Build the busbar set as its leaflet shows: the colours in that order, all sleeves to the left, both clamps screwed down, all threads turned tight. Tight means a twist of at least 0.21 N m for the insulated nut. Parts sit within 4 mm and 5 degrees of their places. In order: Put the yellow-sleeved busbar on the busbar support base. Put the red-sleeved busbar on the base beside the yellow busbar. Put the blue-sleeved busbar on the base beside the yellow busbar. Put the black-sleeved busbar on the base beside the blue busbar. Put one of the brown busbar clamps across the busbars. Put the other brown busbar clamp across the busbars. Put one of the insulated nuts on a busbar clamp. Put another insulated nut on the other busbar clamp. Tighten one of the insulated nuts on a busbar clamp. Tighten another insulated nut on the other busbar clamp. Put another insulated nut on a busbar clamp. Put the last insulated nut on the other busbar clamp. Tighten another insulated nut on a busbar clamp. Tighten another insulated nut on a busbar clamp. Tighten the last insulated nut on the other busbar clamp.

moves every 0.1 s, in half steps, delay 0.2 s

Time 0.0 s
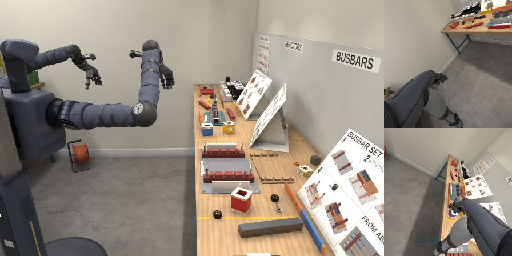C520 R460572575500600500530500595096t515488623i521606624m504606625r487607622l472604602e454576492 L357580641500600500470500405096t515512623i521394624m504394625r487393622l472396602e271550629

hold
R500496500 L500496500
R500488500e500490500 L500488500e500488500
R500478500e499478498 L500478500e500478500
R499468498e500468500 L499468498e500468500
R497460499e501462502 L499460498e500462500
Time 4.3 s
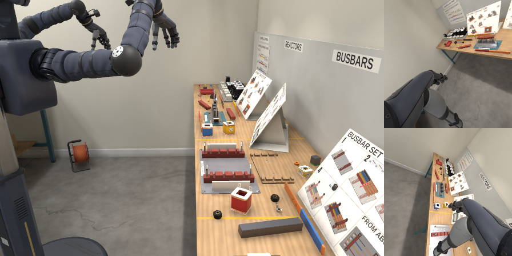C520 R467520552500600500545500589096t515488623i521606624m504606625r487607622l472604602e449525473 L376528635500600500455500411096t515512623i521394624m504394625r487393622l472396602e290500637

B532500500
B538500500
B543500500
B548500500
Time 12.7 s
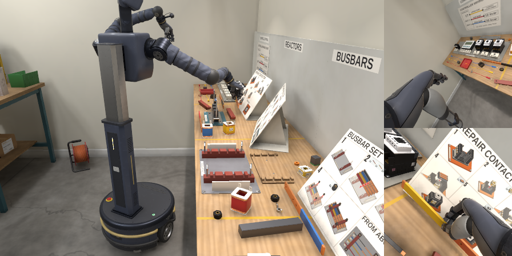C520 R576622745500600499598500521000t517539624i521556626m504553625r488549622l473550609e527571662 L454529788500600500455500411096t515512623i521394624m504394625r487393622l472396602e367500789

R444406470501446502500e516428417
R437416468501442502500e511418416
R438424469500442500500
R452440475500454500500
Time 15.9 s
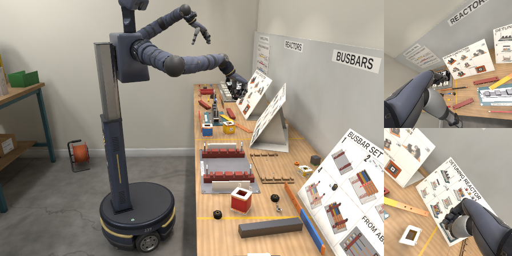C520 R558593616500600500599500514000t512546622i520551625m504553625r488548620l473553609e478542560 L514529723500600500408500461096t515512623i521394624m504394625r487393622l472396602e444500781

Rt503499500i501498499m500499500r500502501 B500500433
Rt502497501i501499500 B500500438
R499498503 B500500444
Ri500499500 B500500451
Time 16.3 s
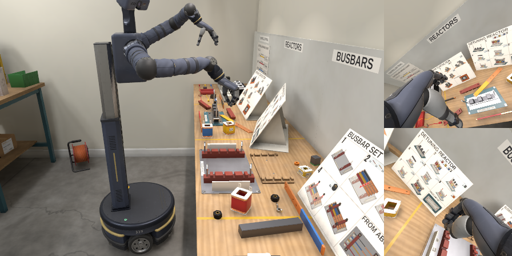C520 R540593579500600500600500490000t513544622i522551625m504553625r488550621l473553609e444542542 L522529693500600500401500484096t515512623i521394624m504394625r487393622l472396602e471500764

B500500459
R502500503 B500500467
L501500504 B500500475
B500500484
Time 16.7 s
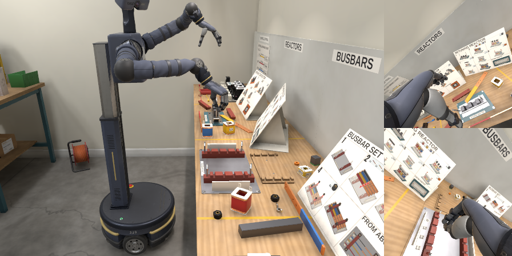C520 R526592561500600500597500477000t513543623i522551626m504552625r488550621l473553609e427543537 L523529676500600500400500497096t515512623i521394624m504394625r487393622l472396602e483500754

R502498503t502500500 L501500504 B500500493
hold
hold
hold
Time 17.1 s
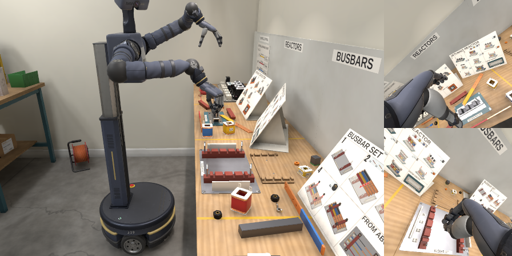C520 R523592557499600500597500474000t513543623i522551626m504552625r488550621l473553609e423543536 L523529673500600500400500500096t515512623i521394624m504394625r487393622l472396602e485500751

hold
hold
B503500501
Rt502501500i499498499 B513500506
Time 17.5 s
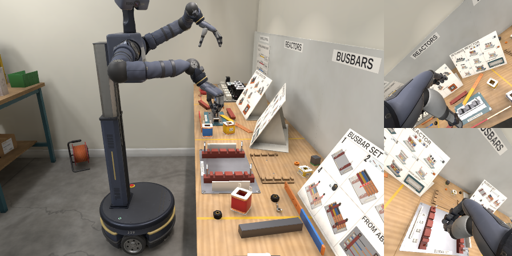C520 R523592557499600500597500474000t513543623i522551626m504552625r488550621l473553609e423543536 L523529673500600500400500500096t515512623i521394624m504394625r487393622l472396602e485500751

B529500515
B542501522
R517508503 B549501525
R513506505 B547501523
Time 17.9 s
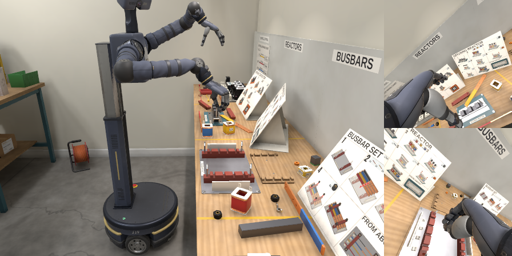C520 R537592562500600500598500478000t513543623i521551625m504552625r488550621l473553609e440543537 L532528678501600500400501496096t515512623i521394624m504394625r487393622l472396602e493500755

B537501518
R489492498 B522500511
R479490495i500499500 B507500499
B499500484
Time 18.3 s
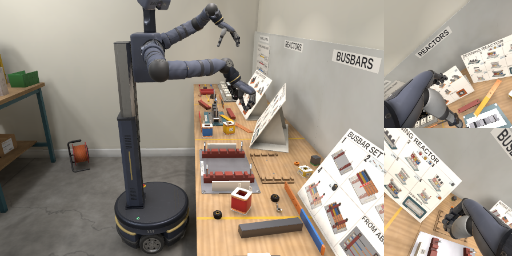C520 R564593572498600500599502484000t513543623i521551625m504552625r488550621l473553609e464544541 L554530688499600500401499490096t515512623i521394624m504394625r487393622l472396602e505500761

B498500467
Ri500498499 L488496493 B499500452
R508506497 B500500441
R516510499 L522510497 B501500436
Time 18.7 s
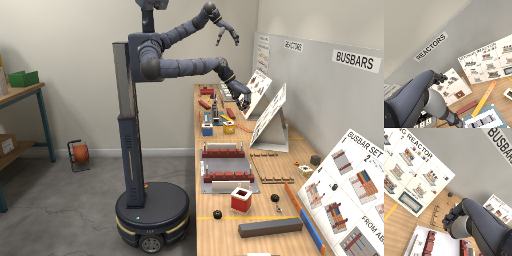C520 R552591562500600499597500477000t513543623i521551626m504552625r488550621l473553609e457542539 L548528679501600500400501497096t515512623i521394624m504394625r487393622l472396602e508499757

B501500436
B500500440
B500500449
B500500463
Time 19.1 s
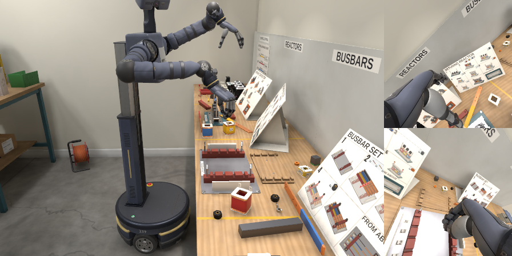C520 R531593539499600500591501459000t513543623i521551625m504552625r488550621l473553609e431543535 L551530653499600500401499516096t515512623i521394624m504394625r487393622l472396602e523500739

B499500481
R511502505 L513504505
R509500506 L508502509
hold
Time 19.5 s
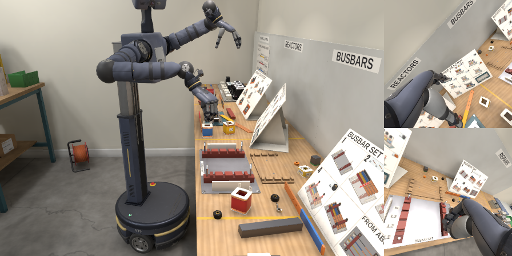C520 R515592529500600500587500450000t513543623i521551625m504552625r488550621l473553609e414543535 L546529641500600500403500526096t515512623i521394624m504394625r487393622l472396602e529499726

L496498501
hold
hold
hold
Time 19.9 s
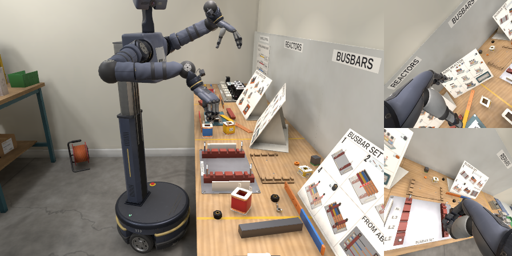C520 R516592530500600500587500451000t513543623i521551625m504552625r488550621l473553609e415544535 L546529642500600500403500525096t515512623i521394624m504394625r487393622l472396602e529500727

R501500502
hold
hold
Rt502499500i500501500m501499499
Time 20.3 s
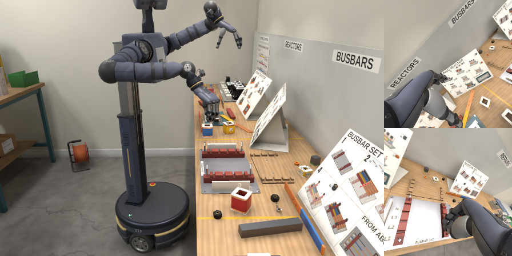C520 R517592530499600500587501451000t513543623i521551625m504552625r488550621l473553609e415544535 L547529642500600500403500525096t515512623i521394624m504394625r487393622l472396602e529500727

Rt501487503i500515503m501493493r501497497l500499499
Rt500474504i499533503m502486475r503487483l505491493
Rt500456501i497540500m502490460r503484462l510483475
Rt501463499i495533497m501499463r502494455l507487460
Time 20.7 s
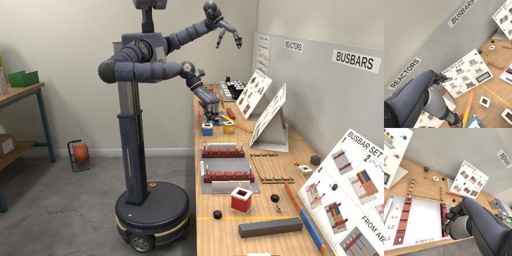C520 R516592530499600500587500451003t514535625i522561628m505547620r488548619l473552608e415543535 L546529642500600500403500525096t515512623i521394624m504394625r487393622l472396602e529500727

Rt502475497i495523495r500504468l501497464
Rt501486497r499506486l498504478
Rm500502496r499502496
Rl500501497
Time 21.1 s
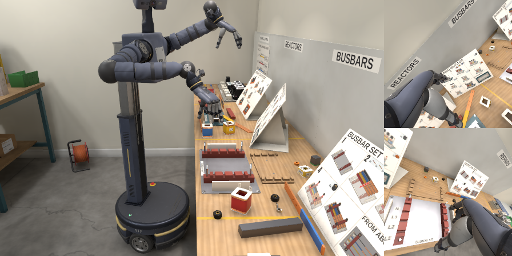C520 R516592530499600500587500451065t516492624i516602625m506542577r491539568l479538564e415543535 L546529642500600500403500525096t515512623i521394624m504394625r487393622l472396602e529500727

Rr500500499l500500498
R506502513500496500500t499508501i499492500
R517506537500492500500t500511501i500488500
R532514565500486500500t500513500i500488498
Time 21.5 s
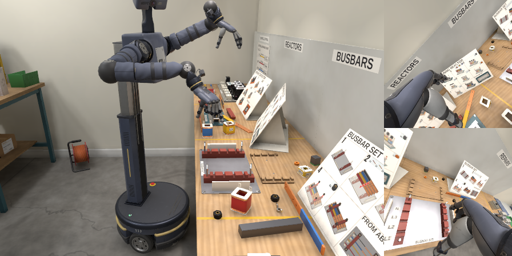C520 R517593531499600500588500452067t515490624i515601625m506544575r490540567l479539560e415544535 L546529642500600500403500525096t515512623i521394624m504394625r487393622l472396602e529500727

R546520590500478500500t500511496i500488488
R554524606500474500500t500511490i501487483
R557524613500474500500t501512484i501490486
R558524615500472500500t501510487i500497494
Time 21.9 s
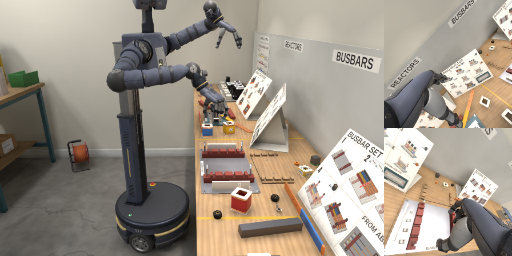C520 R526597549499600500594501465040t515507620i516580614m506544575r490540567l479539560e426557537 L546529642500600500403500525096t515512623i521394624m504394625r487393622l472396602e529500727

R559524617500472500500t500505492i500499498
R558526618499472498500t499500500i500498499r500500499
R557526616499472498500t500504500i501494498m500500498r500501498l500500498
R558524615502474499500t500503499i500498500m500500499r500500499l500499500e580534547
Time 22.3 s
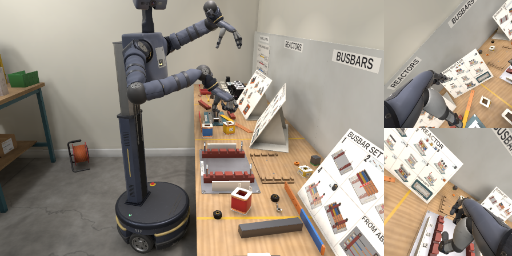C520 R539602575499600499599500486029t516516608i516576607m506544575r490540566l479539560e444571545 L546529642500600500403500525096t515512623i521394624m504394625r487393622l472396602e529500727

R558524615502474499500t500507497i500497499m500500498r500501498l500500498
R556524614500472500500t500499499i499503501m500500501r500500501l500500501
R557526616500472500500
R558524615502472499500
